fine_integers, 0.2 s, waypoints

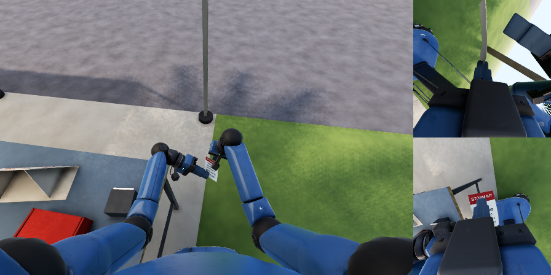R 533 -41 981, 21 22 -95, -19 -95 -26, 0. L 452 3 966, -24 -84 -49, 2 -51 86, 0. Base. Head 0 54. Camera 101 0 1731, 59 0 -81, 0 -100 0
53339,-4056,98121,-28714,3097,-2724,0,45228,338,96579,20943,-1228,-2694,10,0,0,0,-14,9433

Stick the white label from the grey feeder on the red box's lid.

53468,-4056,98067,-28713,3101,-2720,0,45350,334,96527,20947,-1227,-2671,0,-5387,3,31,5,9429
